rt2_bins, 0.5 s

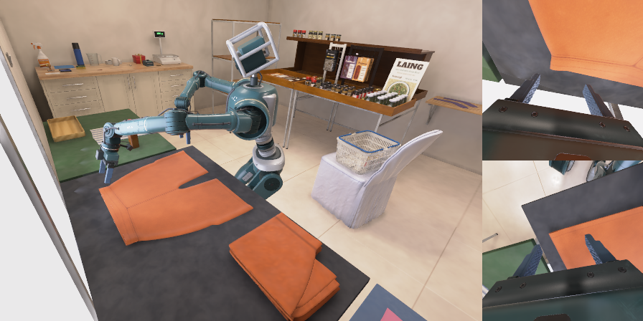R 396 -26 902, 0 0 -100, -59 81 0, 84. L 664 343 888, 28 24 -93, -64 77 0, 84. Base. Camera 96 1182 1487, -2 -86 -51, -100 -1 5

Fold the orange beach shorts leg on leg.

0 132 125 106 128 129 141 71 131 128 118 128 128 128 69 128 128 128
